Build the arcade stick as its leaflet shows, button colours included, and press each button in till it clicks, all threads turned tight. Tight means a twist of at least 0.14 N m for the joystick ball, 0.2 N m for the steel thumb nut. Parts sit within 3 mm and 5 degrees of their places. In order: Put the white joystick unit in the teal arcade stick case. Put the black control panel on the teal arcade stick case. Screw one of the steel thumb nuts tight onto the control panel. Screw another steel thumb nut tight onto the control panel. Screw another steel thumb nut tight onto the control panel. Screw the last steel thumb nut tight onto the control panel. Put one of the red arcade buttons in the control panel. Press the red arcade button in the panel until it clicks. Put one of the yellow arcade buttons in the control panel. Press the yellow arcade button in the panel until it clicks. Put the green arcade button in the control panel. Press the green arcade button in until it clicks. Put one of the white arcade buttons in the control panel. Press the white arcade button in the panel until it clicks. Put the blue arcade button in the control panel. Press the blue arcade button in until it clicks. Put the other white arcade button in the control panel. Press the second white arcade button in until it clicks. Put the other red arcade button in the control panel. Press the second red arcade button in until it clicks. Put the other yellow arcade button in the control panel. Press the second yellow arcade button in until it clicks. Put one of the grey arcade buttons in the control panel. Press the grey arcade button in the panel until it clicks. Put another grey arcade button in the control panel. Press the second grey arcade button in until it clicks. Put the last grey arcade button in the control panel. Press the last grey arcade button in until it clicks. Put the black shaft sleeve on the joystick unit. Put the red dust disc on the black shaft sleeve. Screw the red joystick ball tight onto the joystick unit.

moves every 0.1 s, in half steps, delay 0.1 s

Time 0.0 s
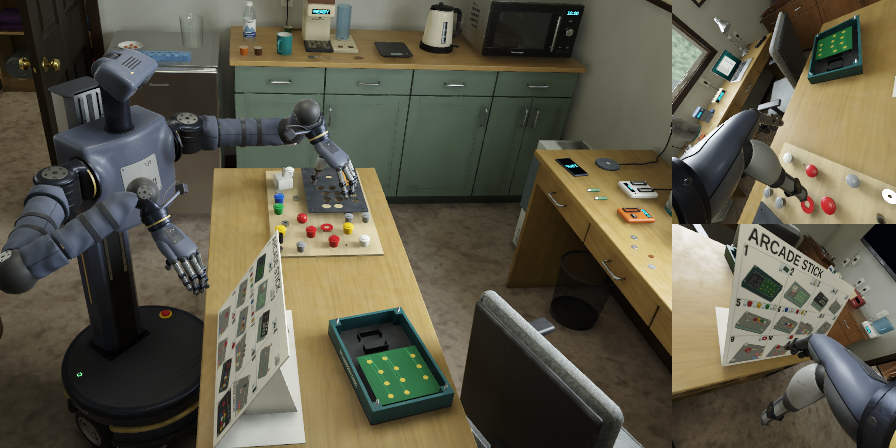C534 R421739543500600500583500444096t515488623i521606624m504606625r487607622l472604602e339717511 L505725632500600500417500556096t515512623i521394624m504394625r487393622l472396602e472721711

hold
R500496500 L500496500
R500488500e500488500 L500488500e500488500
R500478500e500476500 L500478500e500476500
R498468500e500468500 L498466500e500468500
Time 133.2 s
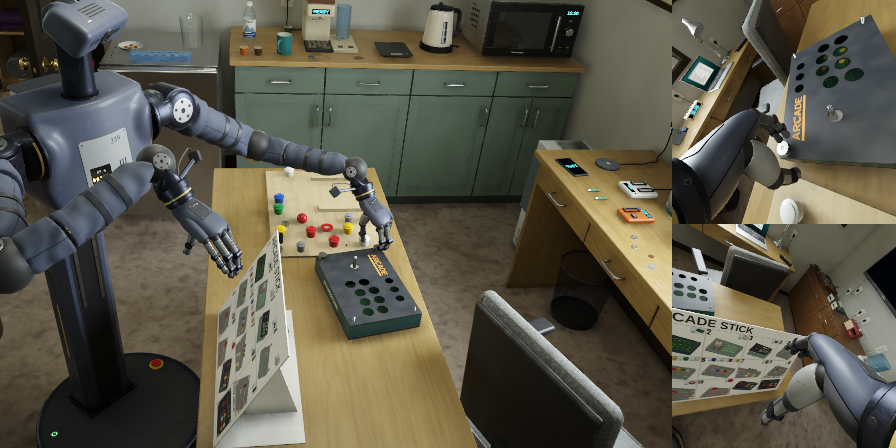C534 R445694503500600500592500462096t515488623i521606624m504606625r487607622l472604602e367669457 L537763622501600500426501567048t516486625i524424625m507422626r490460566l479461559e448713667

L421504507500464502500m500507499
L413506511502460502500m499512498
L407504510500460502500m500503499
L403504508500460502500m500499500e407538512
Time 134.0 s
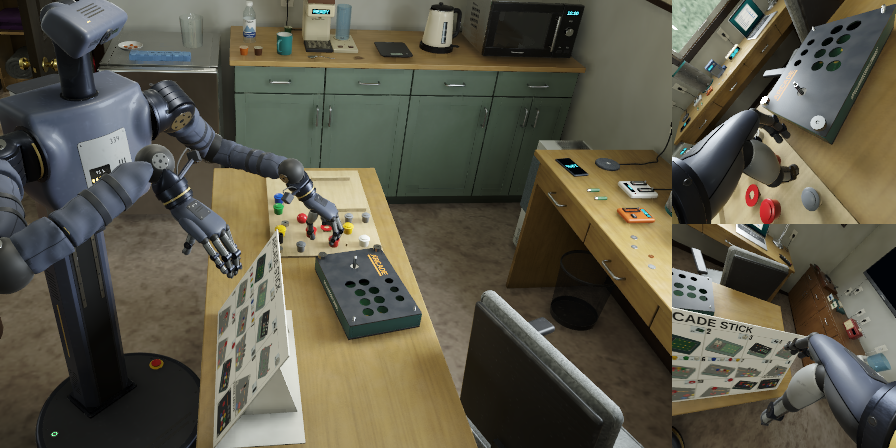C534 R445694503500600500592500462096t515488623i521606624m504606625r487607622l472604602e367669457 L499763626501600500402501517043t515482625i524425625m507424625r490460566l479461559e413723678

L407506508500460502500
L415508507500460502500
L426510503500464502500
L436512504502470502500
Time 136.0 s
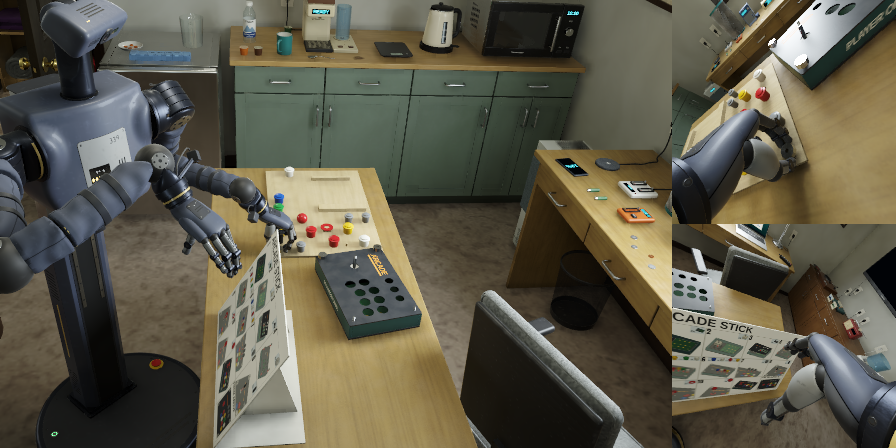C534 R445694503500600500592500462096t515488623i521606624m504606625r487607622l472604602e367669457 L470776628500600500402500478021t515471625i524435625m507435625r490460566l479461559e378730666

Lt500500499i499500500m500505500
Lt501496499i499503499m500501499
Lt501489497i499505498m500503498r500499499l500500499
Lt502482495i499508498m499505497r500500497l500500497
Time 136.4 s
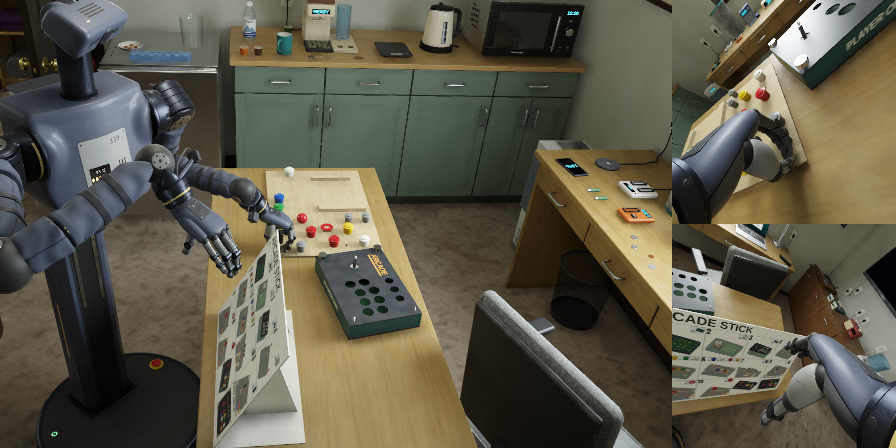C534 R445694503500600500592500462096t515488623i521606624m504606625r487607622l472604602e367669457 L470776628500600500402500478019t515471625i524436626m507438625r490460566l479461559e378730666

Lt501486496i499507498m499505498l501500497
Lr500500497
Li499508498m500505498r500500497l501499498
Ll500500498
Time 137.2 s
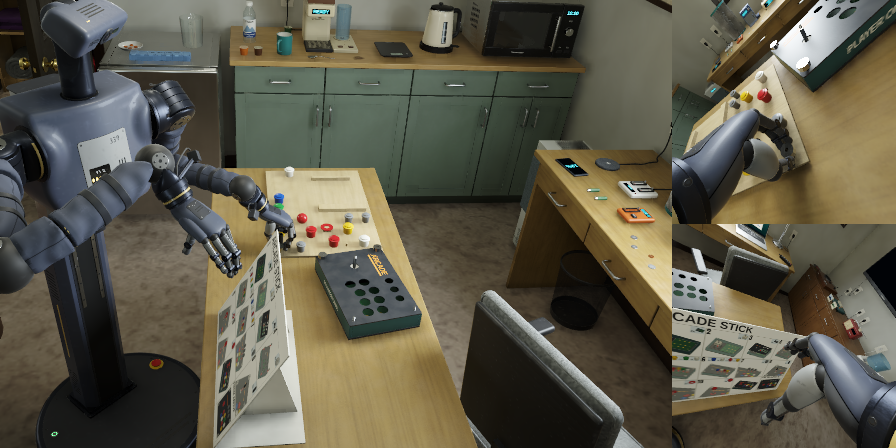C534 R445694503500600500592500462096t515488623i521606624m504606625r487607622l472604602e367669457 L471773628500600500402500478016t514468624i524436626m506438625r491460559l479460554e378730666

L529414486e564514504
L545412485500498500500l500499498e590518502
L559416490500496500500t502484495i499509497r500499499e607516494
L562416502500494500500t502483495i499510497m500506497l500499499
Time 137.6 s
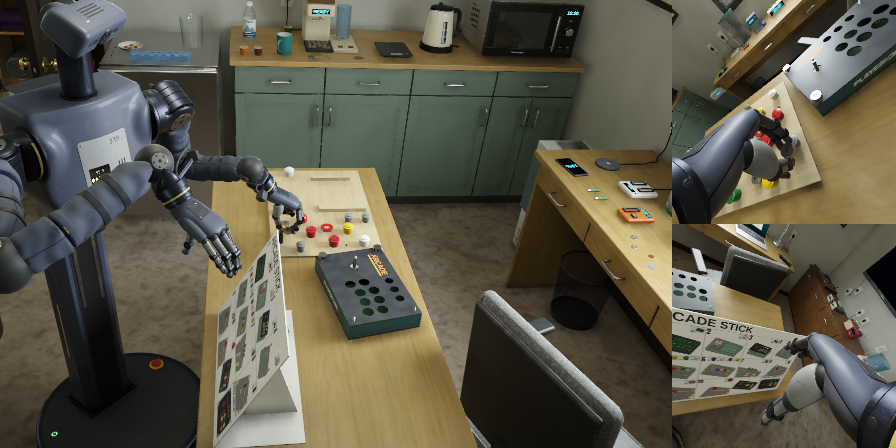C534 R445694503500600500592500462096t515488623i521606624m504606625r487607622l472604602e367669457 L478755626500600500403500477016t514469624i524437626m506439625r490459557l478459552e390733667

L559414516500494500500r500498499
L552412527500494500500
R498500500 L550412533500494500500t503484495
L550414537
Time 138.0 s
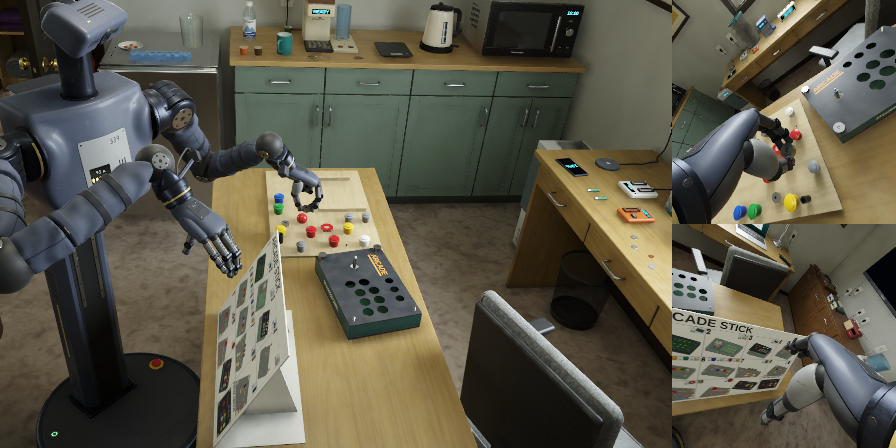C534 R445694503500600500592500462096t515488623i521606624m504606625r487607622l472604602e367669457 L490737629500600500404500472016t514468624i525437625m506439625r490457556l478458551e411733666

L550414539500496500500
L550414539500494500500e580442529
L548414539502494500500e571416554
L546418539502494500500e556400566
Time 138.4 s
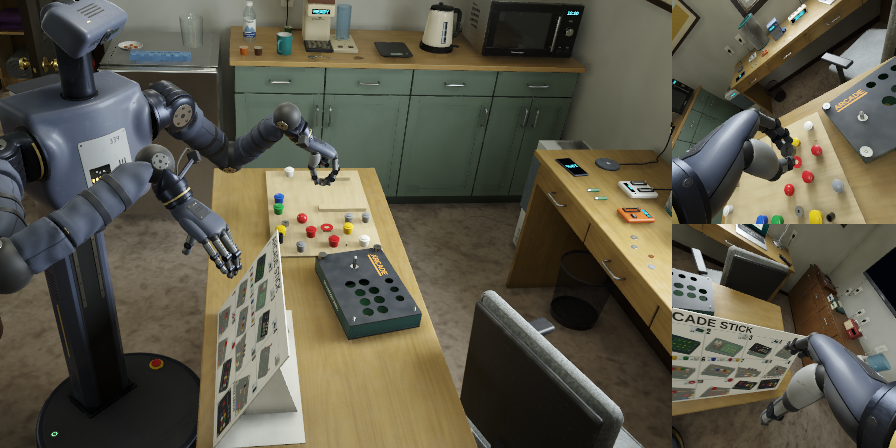C534 R445694503500600500592500462096t515488623i521606624m504606625r487607622l472604602e367669457 L501719637500600500405500469016t514468624i525437625m506439625r490457556l478458551e429725669

L542424537500494500500e540398561
L532440528e525418546
L523456517e514442529
L512478507e507472514
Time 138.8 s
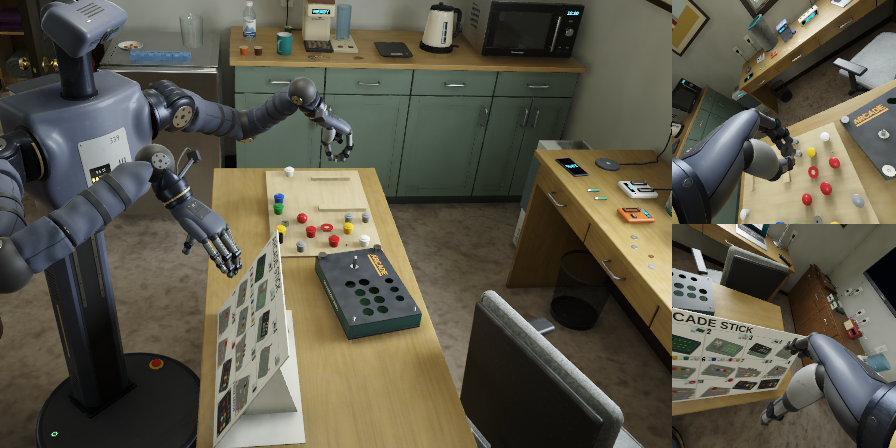C534 R445694503500600500592500462096t515488623i521606624m504606625r487607622l472604602e367669457 L509705644500600500406500466016t514468624i525437625m506439625r490457556l478458551e439705681

L504492502e502490504
hold
hold
hold
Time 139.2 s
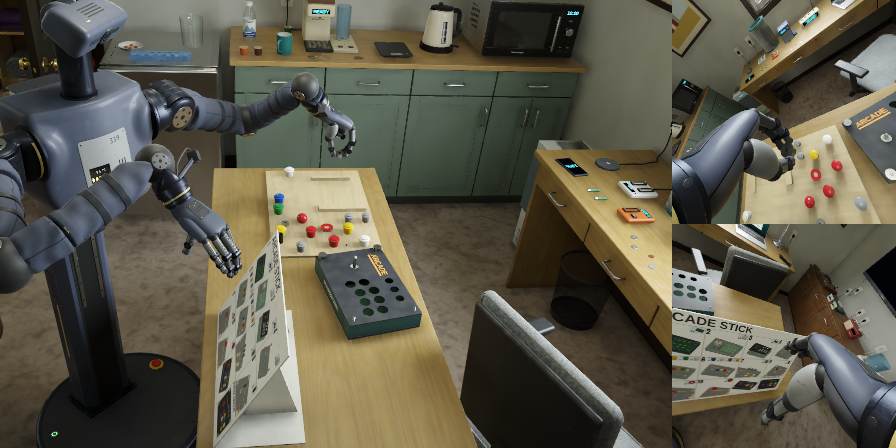C534 R445694503500600500592500462096t515488623i521606624m504606625r487607622l472604602e367669457 L510703645500600500406500466016t514468624i525437625m506439625r490457556l478458551e440701683

hold
B500500497
B500500486
Lt504483495i497510497 B500500471
R498500496 L498498496 B500500455
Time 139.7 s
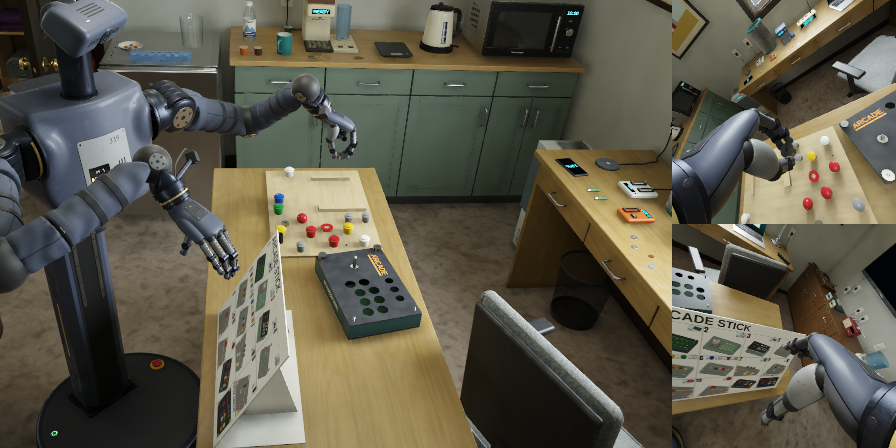C534 R443694501500600500591500459096t515488623i521606624m504606625r487607622l472604602e365669457 L511703641500600500405500468016t514468624i525437625m506439625r490457556l478458551e441701681

L498498494 B500500443
R496500496 B500500434
L500498496 B500500429
B500500426
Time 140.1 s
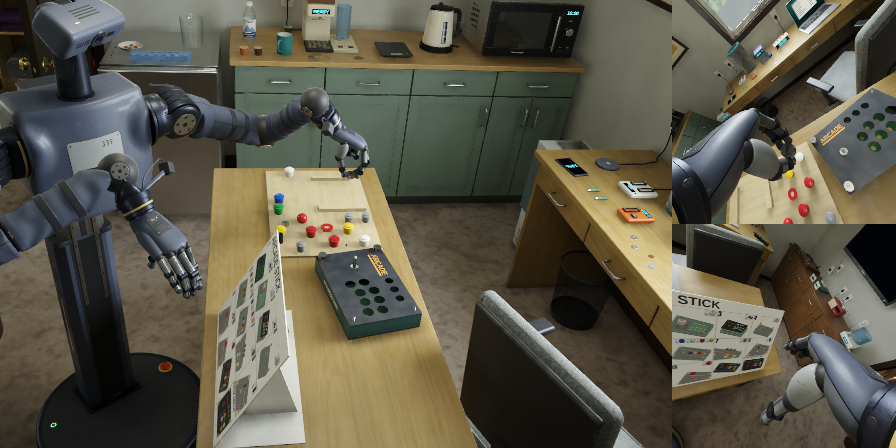C534 R426694486500600500583500444096t515488623i521606624m504606625r487607622l472604602e345669456 L518703612500600500401500485016t516468624i523436626m506439624r490457556l478458551e455701666

B500500428
R498500500 Lt501483494i499511496m499505498 B500500433
B500500442
L500500502 B500500454
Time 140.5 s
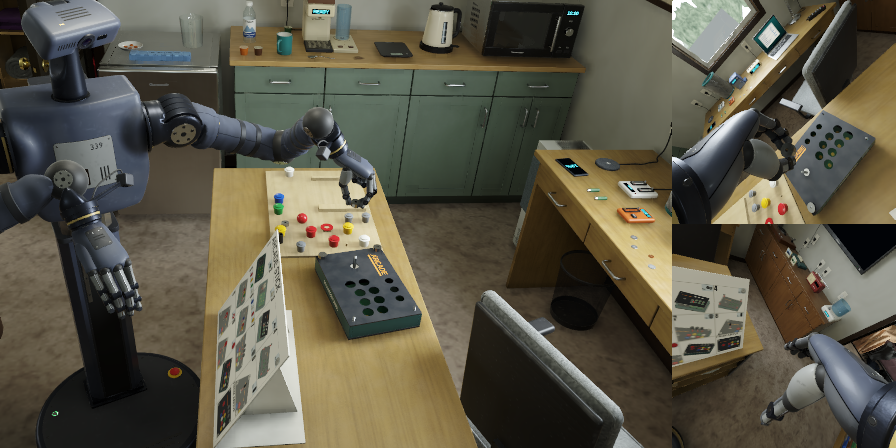C534 R404694473500600500570500428096t515488623i521606624m504606625r487607622l472604602e317669460 L520703577500600500400500506016t515468624i524436625m506439624r490457556l478458551e470701642

R502498502 L500500504 B500500468
B500500483
R504500502 L502500504
R504500502 L502500504
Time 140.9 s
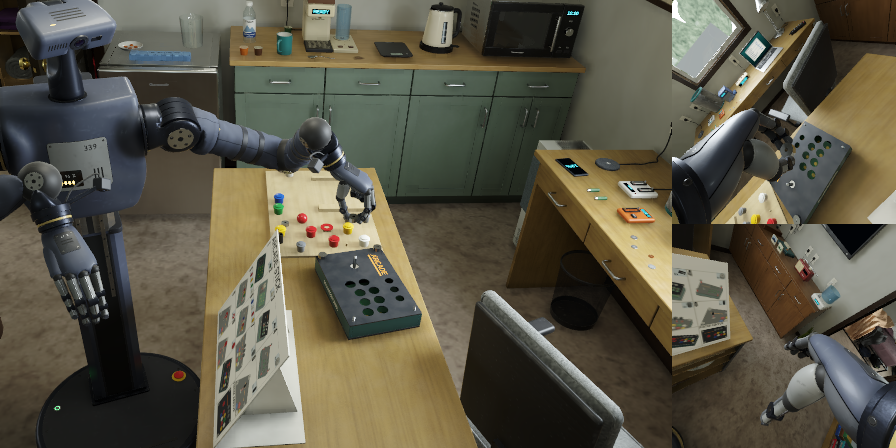C534 R394694469500600500563500423096t515488623i521606624m504606625r487607622l472604602e304669464 L518703563500600500401500514016t514468624i524437625m506439625r490457556l478458551e475701630

hold
hold
L498500500
hold
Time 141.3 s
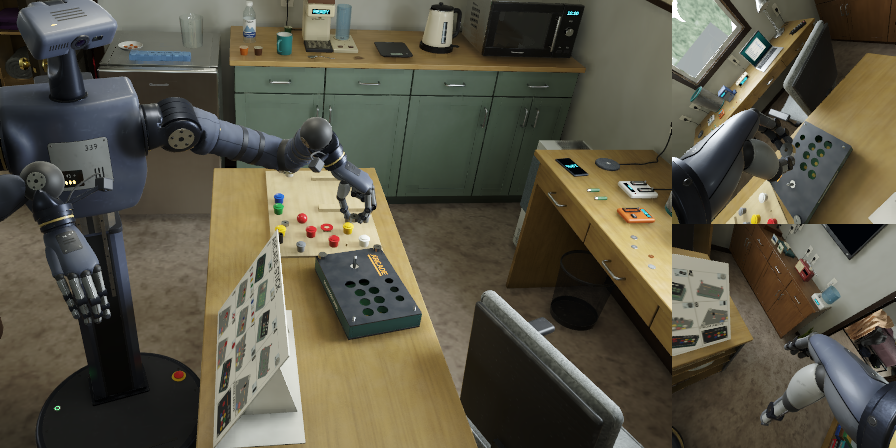C534 R395694469500600500564500423096t515488623i521606624m504606625r487607622l472604602e305669464 L519703564500600500401500514016t514468624i524437625m506439625r490457556l478458551e474701630

hold
L502500500
L516502499
L532508496500498500500
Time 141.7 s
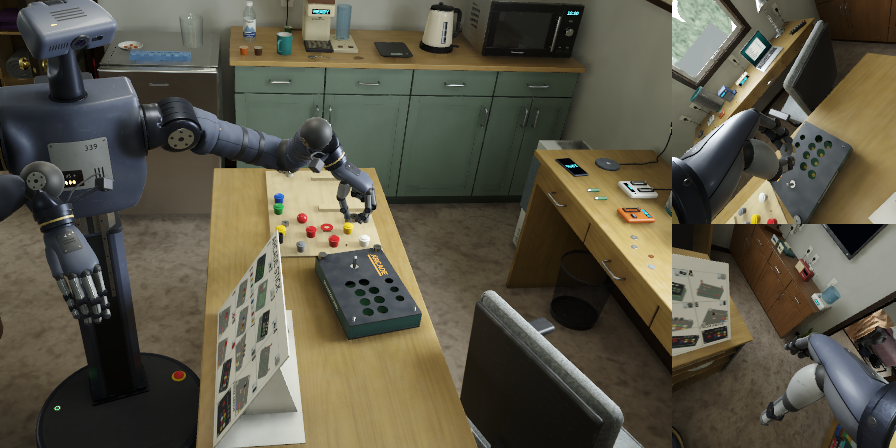C534 R395694469500600500564500423096t515488623i521606624m504606625r487607622l472604602e305669464 L519703564500600500401500514016t514468624i524437625m506439625r490457556l478458551e474701630

L551534493500494500500
L560562494500492500500
L564578494500492500500
L564582494500492498500
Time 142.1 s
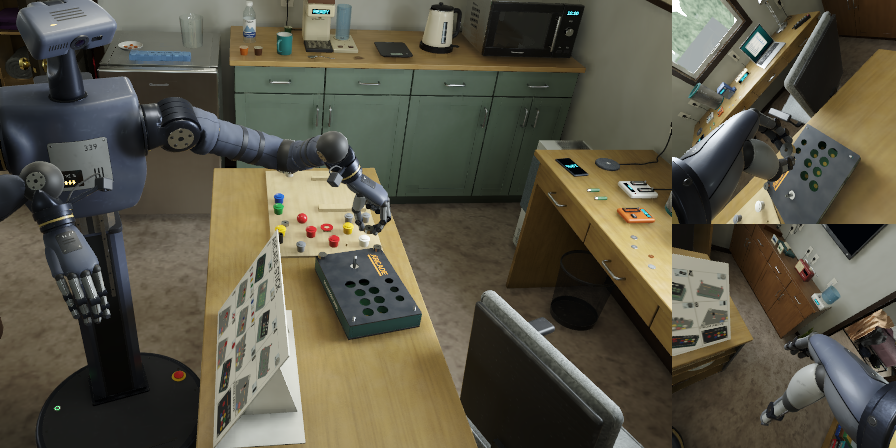C534 R395694469500600500564500423096t515488623i521606624m504606625r487607622l472604602e305669464 L530712563499600500400499510016t514468624i524437625m506439625r490457556l478458551e475701629

L563584492498494498500e500506494
L561586492498494498500
L562584494500494498500
L563584492500492498500
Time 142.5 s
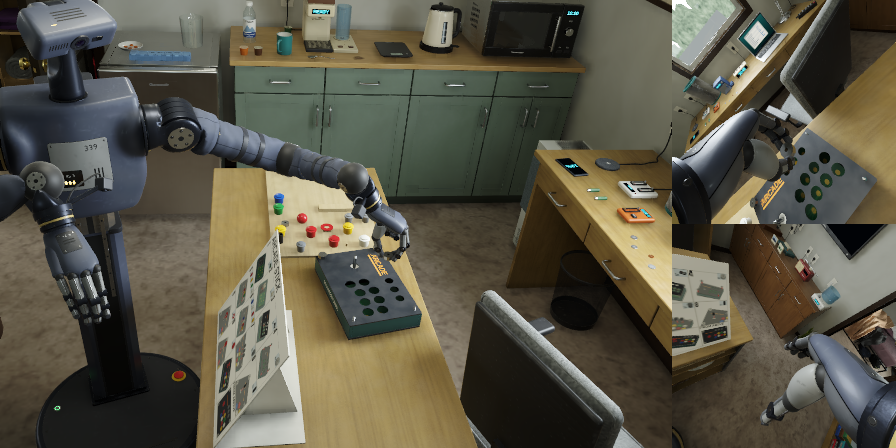C534 R395694469500600500564500423096t515488623i521606624m504606625r487607622l472604602e305669464 L544730561499600500400499505016t514468624i524437625m506439625r490457556l478458551e475702628

L563584492498492498500
L561584492498492498500
L559582494500494498500
L553576493500494498500
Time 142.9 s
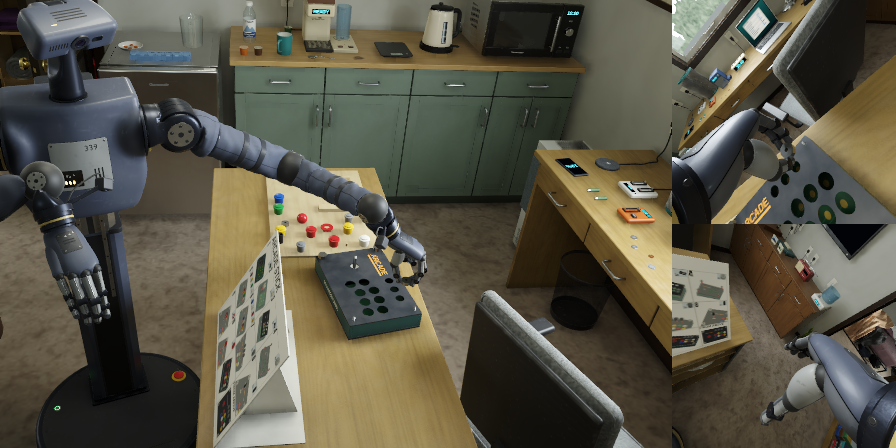C534 R395694469500600500564500423096t515488623i521606624m504606625r487607622l472604602e305669464 L557748559499600500400499499016t514468624i524437625m506439625r490457556l478458551e477704620

L538562494
L522544495
L508522498
L502506500
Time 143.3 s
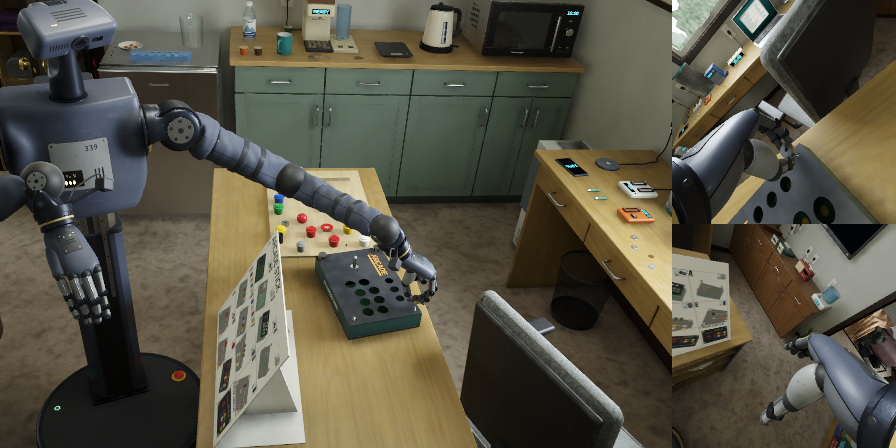C534 R395694469500600500564500423096t515488623i521606624m504606625r487607622l472604602e305669464 L564760558499600500400499497016t514468624i524437625m506439625r490457556l478458551e478708611

hold
hold
Lt503484495i498512496
hold
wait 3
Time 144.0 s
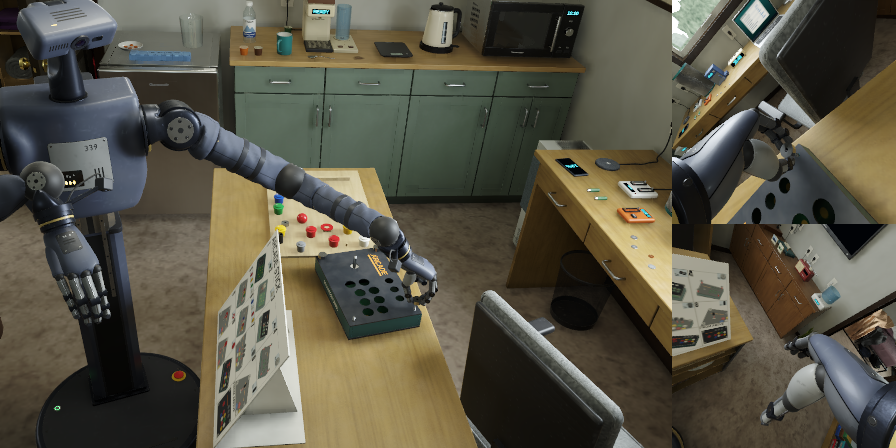C534 R395694469500600500564500423096t515488623i521606624m504606625r487607622l472604602e305669464 L564760558500600500400500497015t514468624i525437625m506439625r490457556l478458551e478709610

L498506498
L496512498
L496512498
L498512500
L500512500
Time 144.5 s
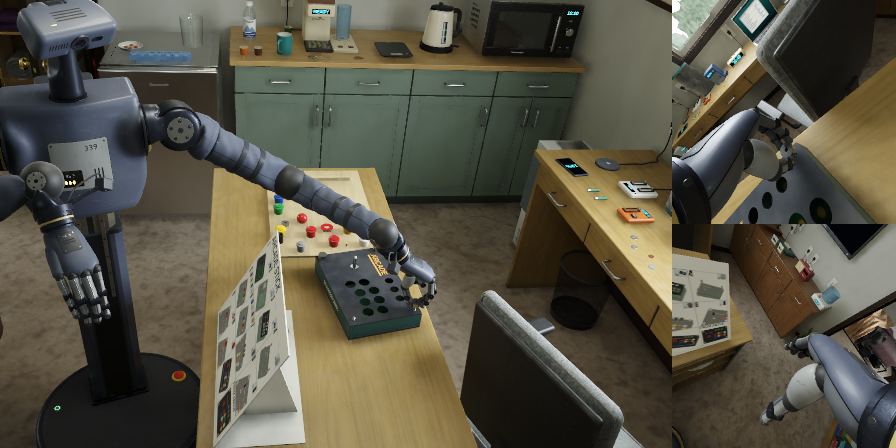C534 R395694469500600500564500423096t515488623i521606624m504606625r487607622l472604602e305669464 L564762558500600500400500497015t514468624i525437625m506439625r490457556l478458551e477709610

L500510500
L500510500
L500510500
hold
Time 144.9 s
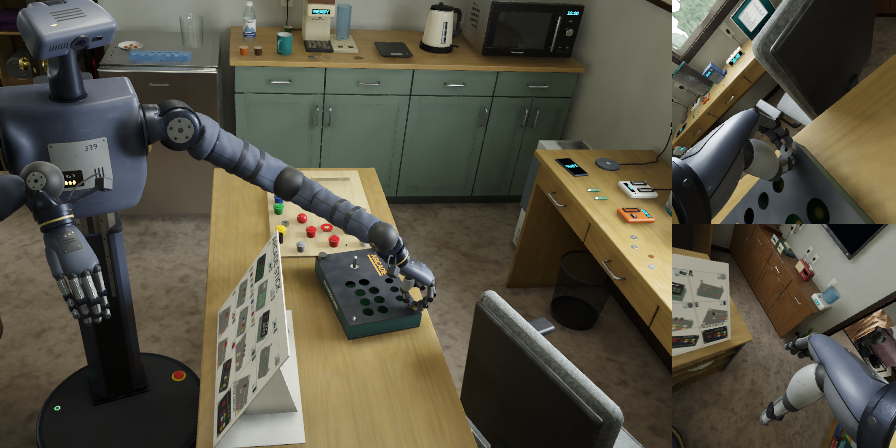C534 R395694469500600500564500423096t515488623i521606624m504606625r487607622l472604602e305669464 L564764558500600500400500497015t514468624i525437625m506439625r490457556l478458551e477710609

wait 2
Lt502491498i498506499m500503500
L500500500t501500500i500500501m500501500
L500498500t500501500i500499500m500498500
L502498500t500502499i500497499m500497499
L510498501t500503500i500496499m500496500
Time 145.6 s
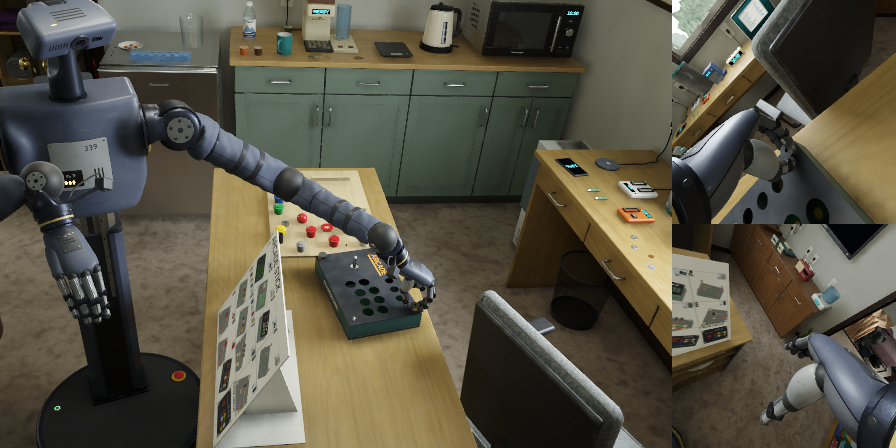C534 R395694469500600500564500423096t515488623i521606624m504606625r487607622l472604602e305669464 L564764558500600500400500497019t514470624i525436626m505438625r490457556l478458551e477710609

L518498501t500508500i500492500m500492500r500501502l500501501
L520498501t501510500i500492501m500491501r500503503l501503503
L520500501t502508499m501492500r500502506l501502505
L516502507r500501504l500501503
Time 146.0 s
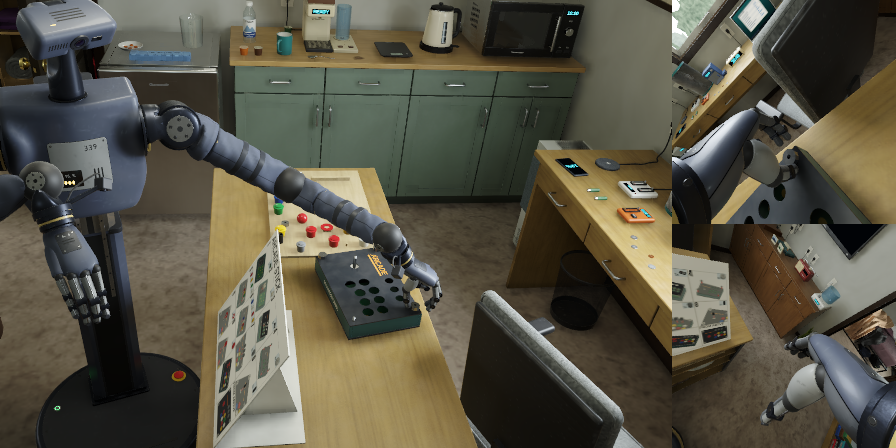C534 R395694469500600500564500423096t515488623i521606624m504606625r487607622l472604602e305669464 L567764558500600500400500497040t514483625i524428626m505429625r490459558l478460553e478710607

L511502513t502499499r500500503l500500502
L513500515t501496500i499499500r500500502l500500502
L517498511t500493500r500500502
L522498505t499490500r500500502
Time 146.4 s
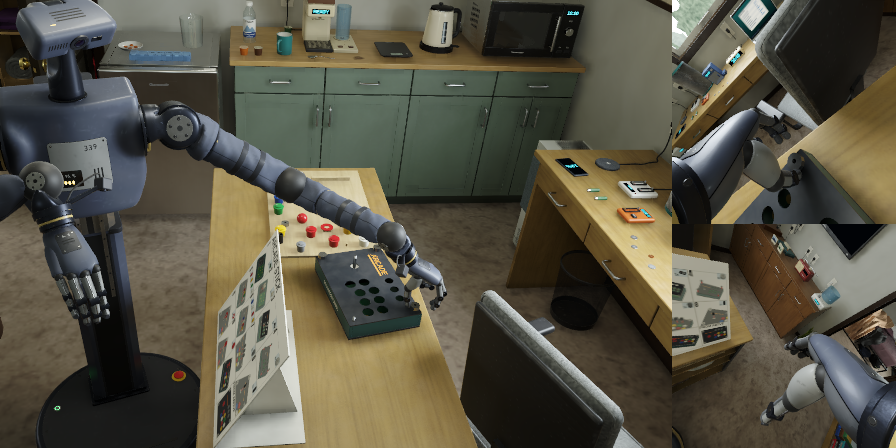C534 R395694469500600500564500423096t515488623i521606624m504606625r487607622l472604602e305669464 L569765560500600500400500497050t516491624i524426626m506426625r490460562l478461556e478709606

L522500501t499486500r500500502l501500502
L520500493t502483500r500500502
L517500485t505484499r500500502
L509500479t507488499l500500501
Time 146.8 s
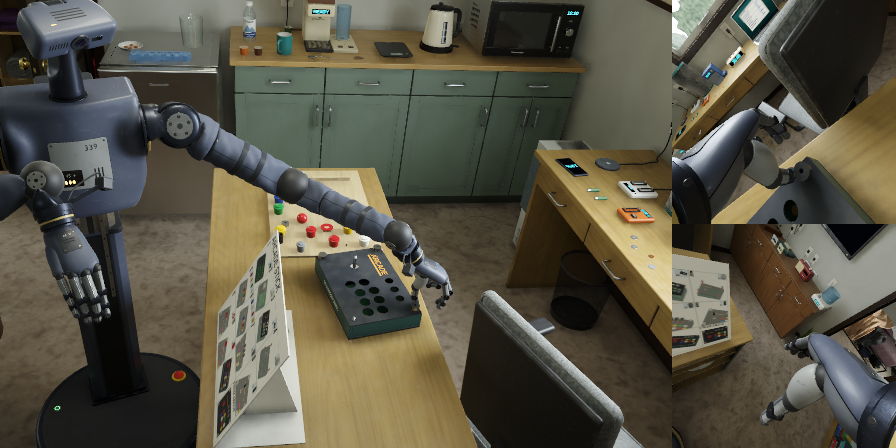C534 R395694469500600500564500423096t515488623i521606624m504606625r487607622l472604602e305669464 L573765561500600500400500497041t511481624i523426626m506426625r490460565l479461558e480708602

L501500478r500500501l500500501
L493502480t504499500
L489500485t502502501
L483500491t501505501
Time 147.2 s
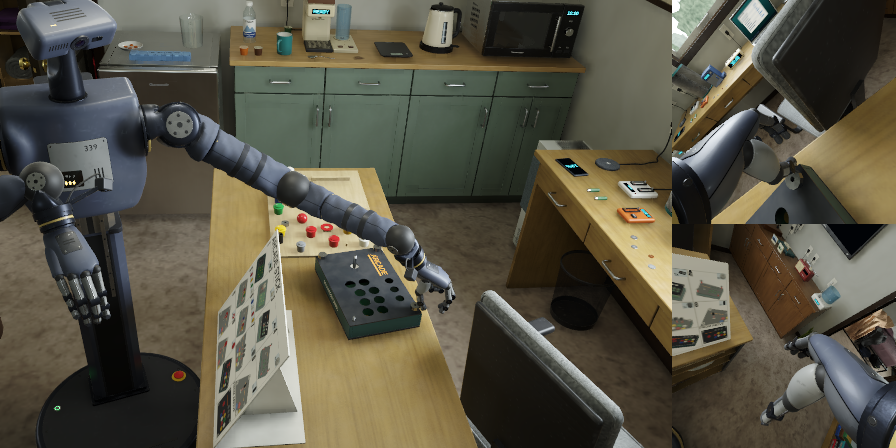C534 R395694469500600500564500423096t515488623i521606624m504606625r487607622l472604602e305669464 L574765556500600500400500497031t517472623i523426626m506426625r490460566l479461559e480707598

L480500499t500506501
L480502503t499510501
L479502509t497513502
L481502515t494515502
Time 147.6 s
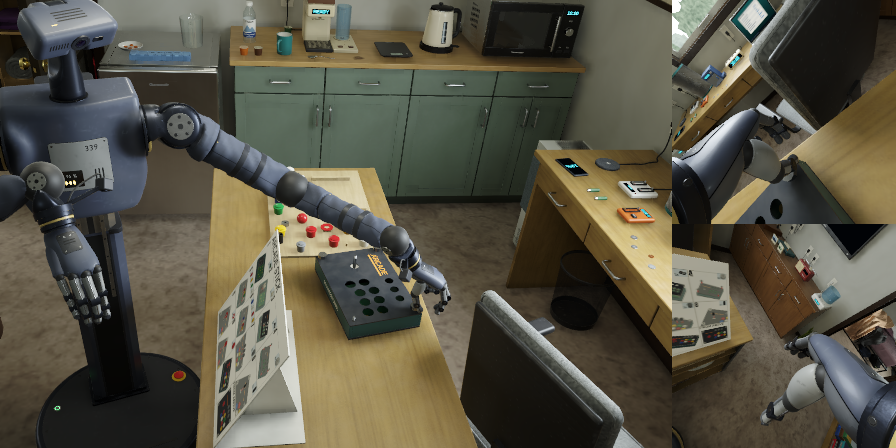C534 R395694469500600500564500423096t515488623i521606624m504606625r487607622l472604602e305669464 L570764555501600500400501497029t522470623i523426626m506426625r490460566l479461559e479709601

L487502521t491516502
L497502524t489513501
L505502522t489506500
L513500519t491500499
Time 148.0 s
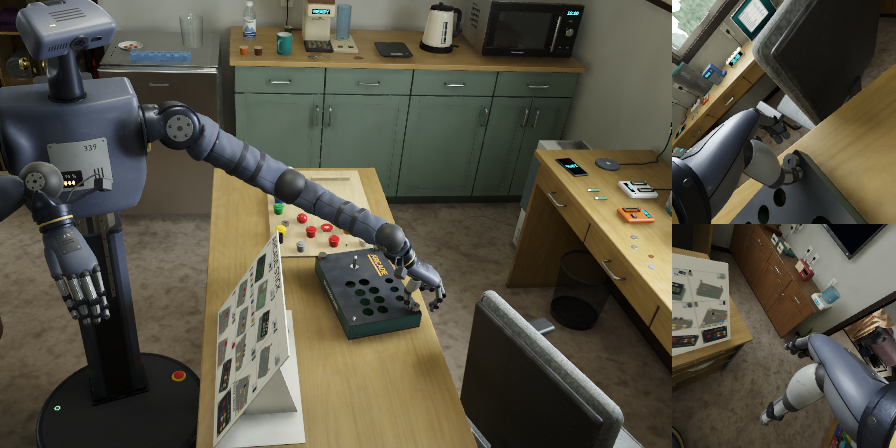C534 R395694469500600500564500423096t515488623i521606624m504606625r487607622l472604602e305669464 L568764559500600500400500497048t516489625i523426626m506426625r490460566l479461559e478710605

L517500511t496497499
L518498503t499495499
L516500499t503494500
L516498493t505493500
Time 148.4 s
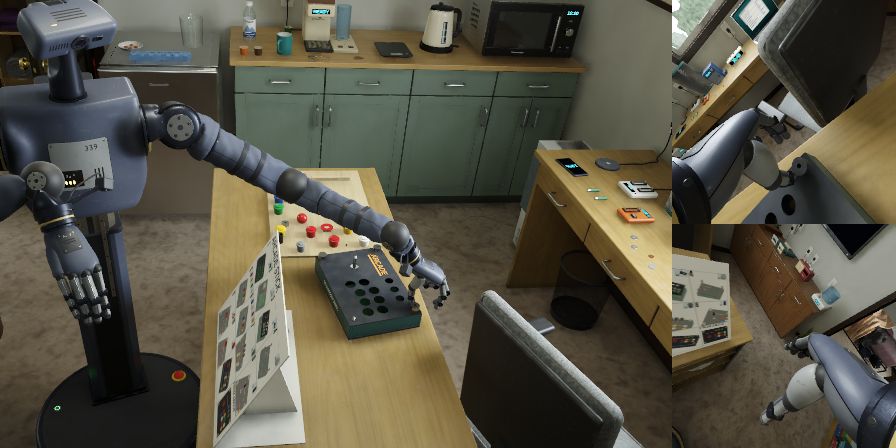C534 R395694469500600500564500423096t515488623i521606624m504606625r487607622l472604602e305669464 L572765561500600500400500497047t509488624i523426626m506426625r490460566l479461559e479708604

L515498485t507491500
L511498481t508491500
L503500476t510493500
L493502476t510497500
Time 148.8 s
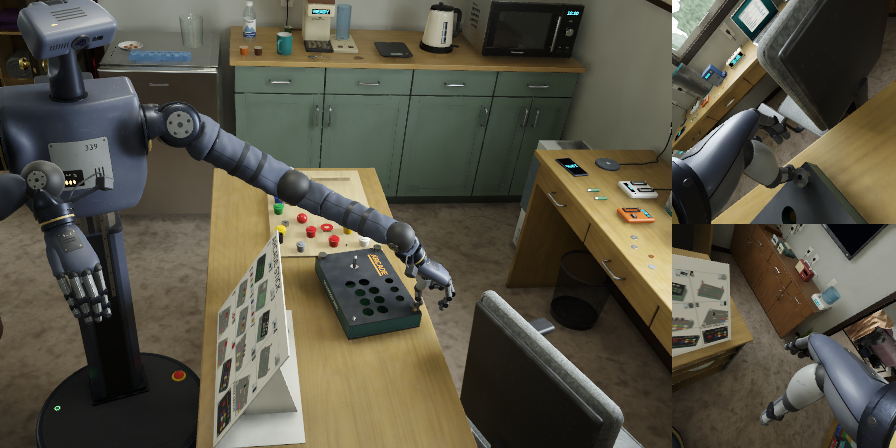C534 R395694469500600500564500423096t515488623i521606624m504606625r487607622l472604602e305669464 L575764559500600500400500498037t510478624i523426626m506426625r490460566l479461559e480707599

L485502479t509501501
L481504489t506504501
L478504499t503507502
L480500505t499507501
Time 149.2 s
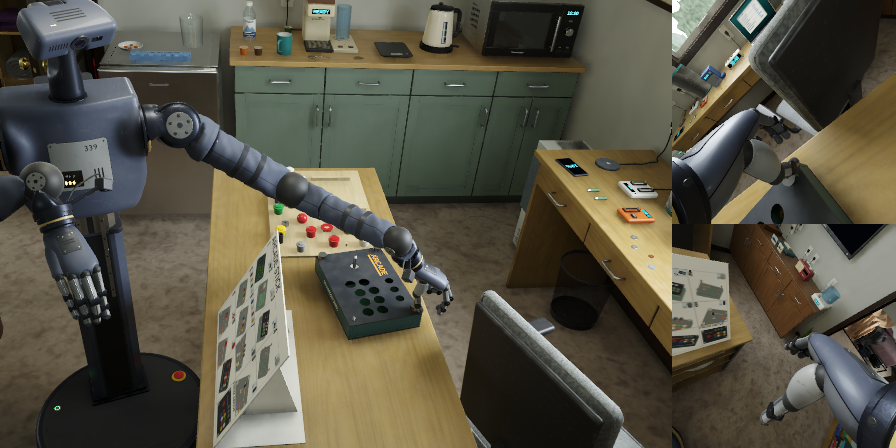C534 R395694469500600500564500423096t515488623i521606624m504606625r487607622l472604602e305669464 L572765555500600500400500498033t521474624i523426626m506426625r490460566l479461559e480708598

L479500509t497508501
L483502515t494509501e496498528
L491500519t492508501e498494526
L499500520t491506500
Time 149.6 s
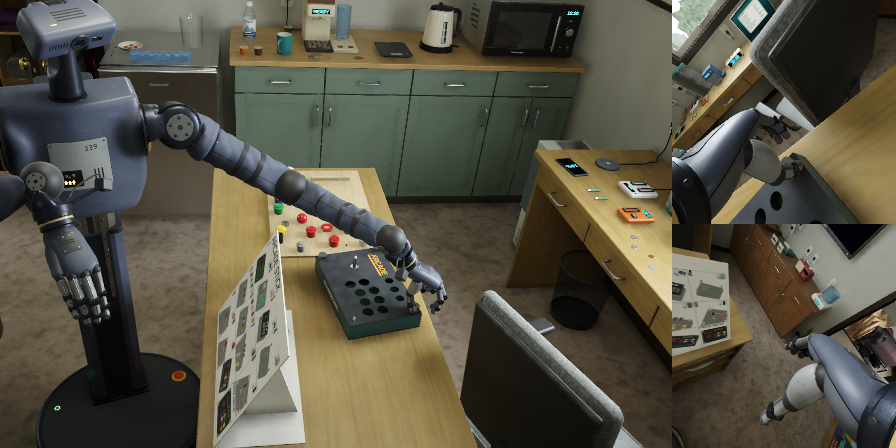C534 R395694469500600500564500423096t515488623i521606624m504606625r487607622l472604602e305669464 L568765557500600500400500497041t523481625i523426626m506426625r490460566l479461559e479709603

L505500520t490502500
L513500519t491498499
L519500515t493494499
L522498507t496491499
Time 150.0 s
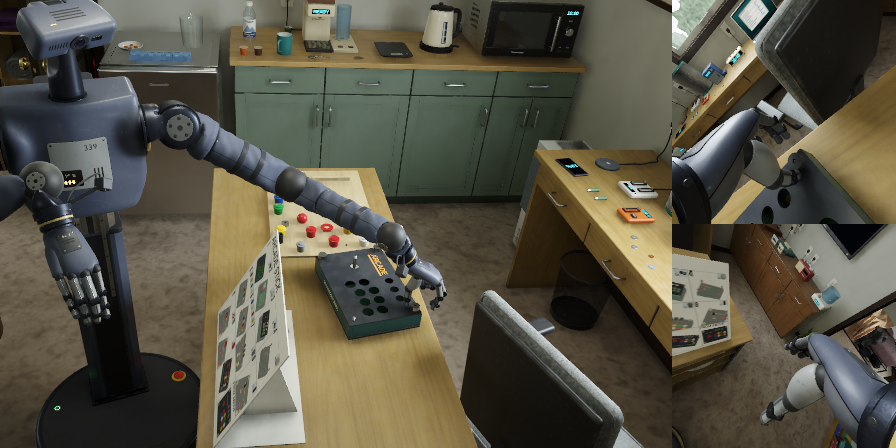C534 R395694469500600500564500423096t515488623i521606624m504606625r487607622l472604602e305669464 L569765560500600500400500497049t512489625i523426626m506426625r490460566l479461559e479709606

L520498499t500491499
L517498491t502492500
L513500487t504495500
L507500480t505496500
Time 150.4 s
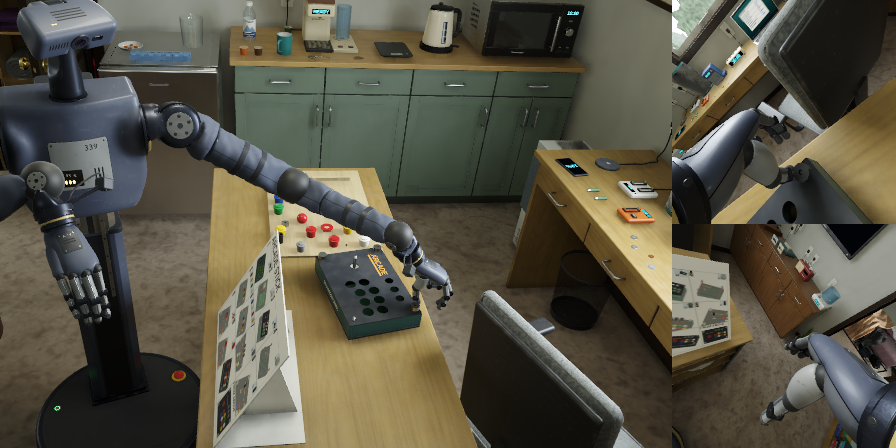C534 R395694469500600500564500423096t515488623i521606624m504606625r487607622l472604602e305669464 L573765561500600500400500497039t508480624i523426626m506426625r490460566l479461559e480707602

L501500478t507499500
L493502482t507502501
L487502483t507504501
L481504489t507507501
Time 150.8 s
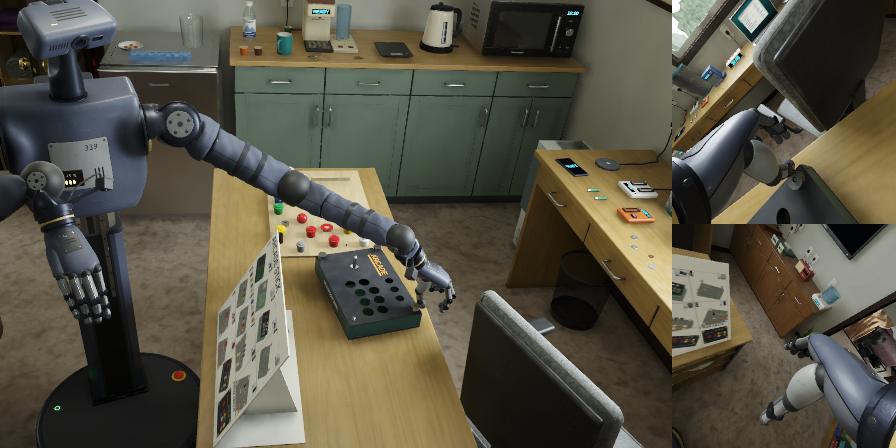C534 R395694469500600500564500423096t515488623i521606624m504606625r487607622l472604602e305669464 L574764557500600500400500497032t513473623i523426626m506426625r490460566l479461559e481707598

L476504495t505509501
L476504503t503512502
L477502509t499514502
L481504515t495514502
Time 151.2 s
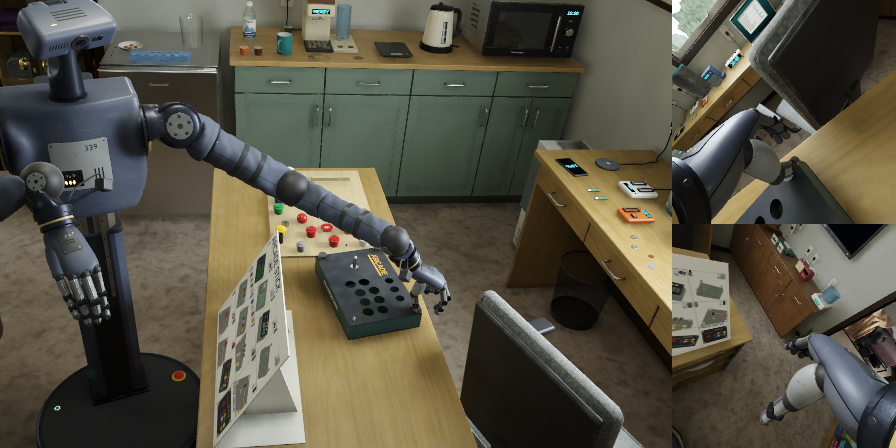C534 R395694469500600500564500423096t515488623i521606624m504606625r487607622l472604602e305669464 L570764555501600500400501497034t523475623i523426626m506426625r490460566l479461559e479708601

L487504519t493512501
L497502522t492507500
L505500520t492501500
L511500515t495497500
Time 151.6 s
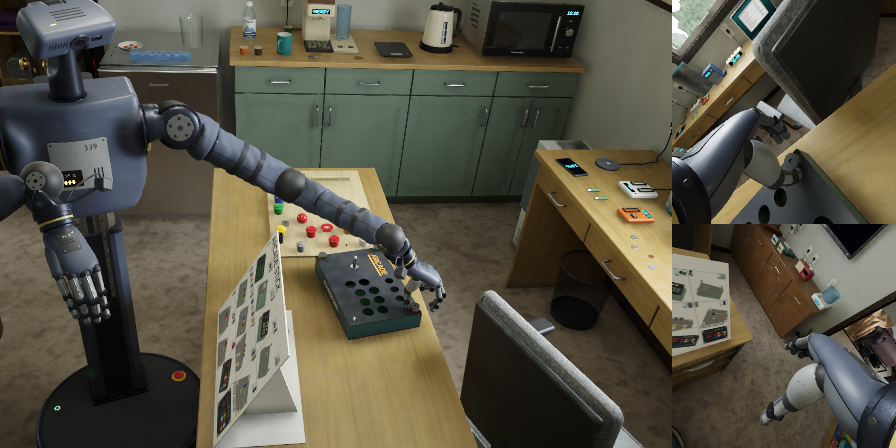C534 R395694469500600500564500423096t515488623i521606624m504606625r487607622l472604602e305669464 L568765559500600500400500497049t516490625i523426626m506426625r490460566l479461559e478709605

L515498509t497495500
L518498503t499494500
L520498499t500491499
L518500493t502489499
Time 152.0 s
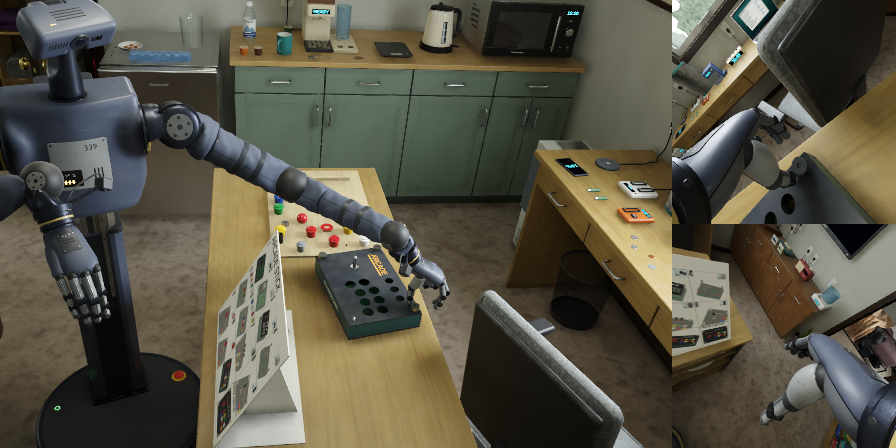C534 R395694469500600500564500423096t515488623i521606624m504606625r487607622l472604602e305669464 L571765561500600500400500497049t510490625i523426626m506426625r490460566l479461559e479708604

L517500487t505488499
L509498481t507490500
L501500478t508493500
L493502478t508497500
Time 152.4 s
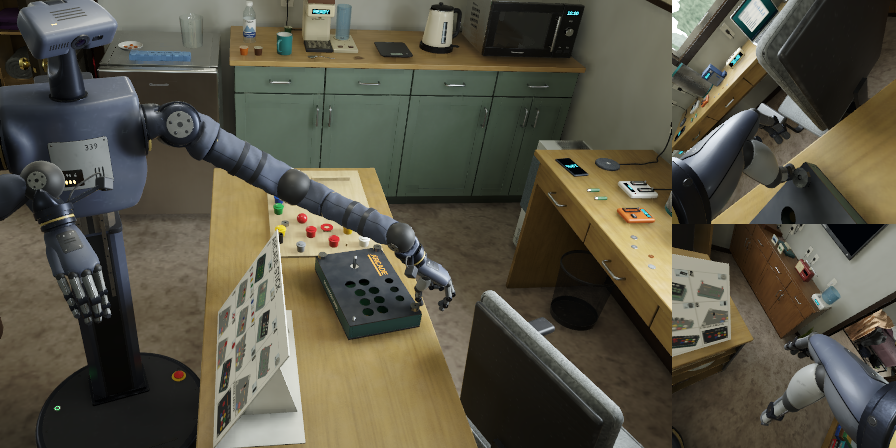C534 R395694469500600500564500423096t515488623i521606624m504606625r487607622l472604602e305669464 L574765559500600500400500498036t510477623i523426626m506426625r490460566l479461559e480707599

L487502479t508501500
L481502487t506504501
L476504495t504507502
L476504501t501509502
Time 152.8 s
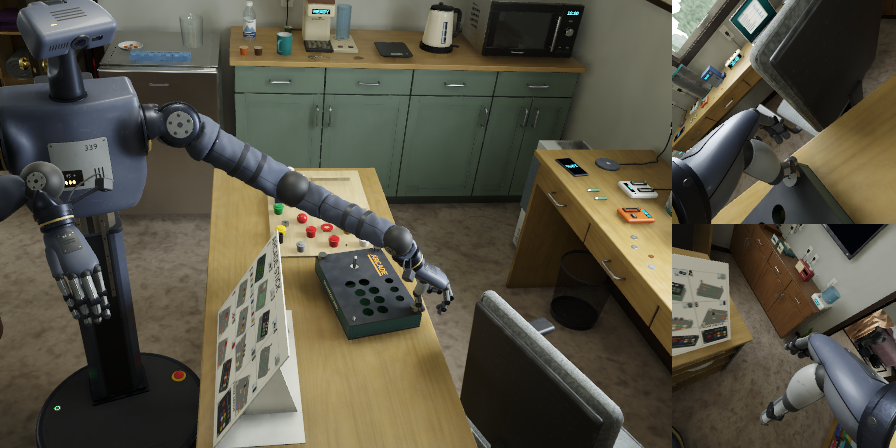C534 R395694469500600500564500423096t515488623i521606624m504606625r487607622l472604602e305669464 L572764556500600500400500498030t519471623i523426626m506426625r490460566l479461559e480708599

L476504505t498513502
L477504513t496514502
L483504519t493513501
L491502515t492510501
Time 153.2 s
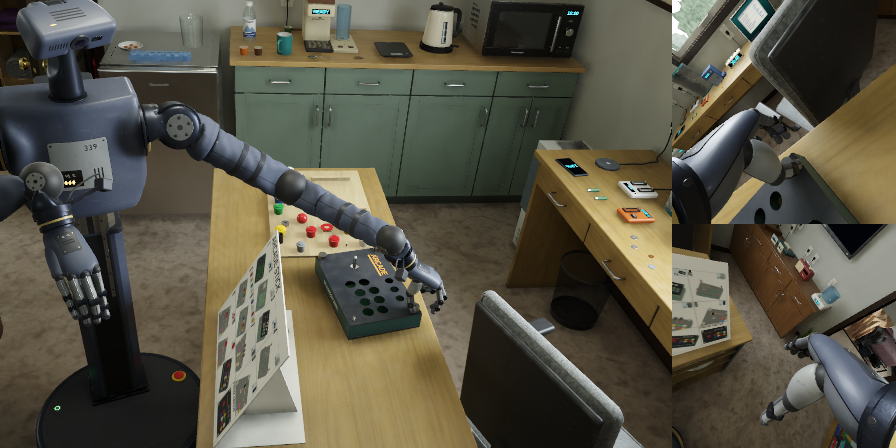C534 R395694469500600500564500423096t515488623i521606624m504606625r487607622l472604602e305669464 L568765556500600500400500497040t522481625i523426626m506426625r490460566l479461559e479709603

Lt491504500
Lt496499500
Lt499495499
L500500502t501494499
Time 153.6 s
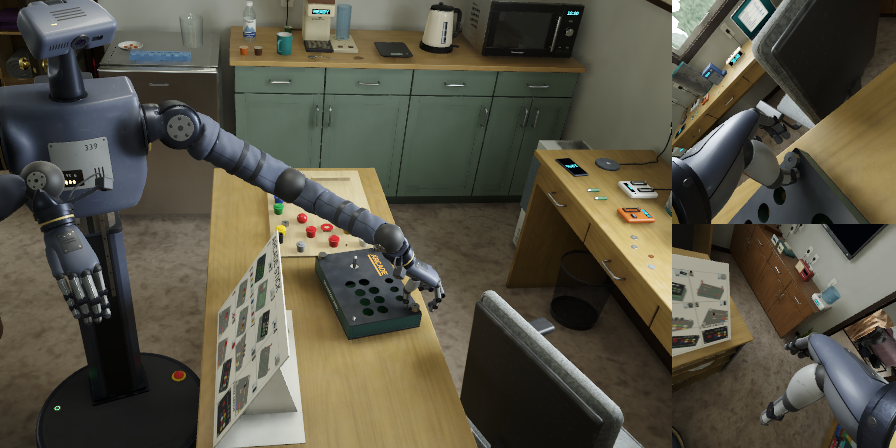C534 R395694469500600500564500423096t515488623i521606624m504606625r487607622l472604602e305669464 L567765558500600500400500497046t513487625i523426626m506426625r490460566l479461559e478709606

L501500510t502493499
L507498518t502493500
L515498521t501493500
L521500515t501492500
